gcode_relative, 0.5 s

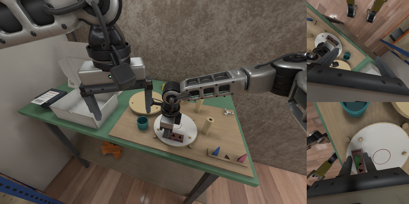R 414 -143 54, 0 0 -100, 87 -49 0, 36. L 341 10 282, 0 0 -100, 0 100 0, 110. Base. Camera 123 -18 483, 75 -16 -64, -21 -98 0

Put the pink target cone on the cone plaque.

T1 G91 G1 X-2.7 Y-3.5 Z23.5
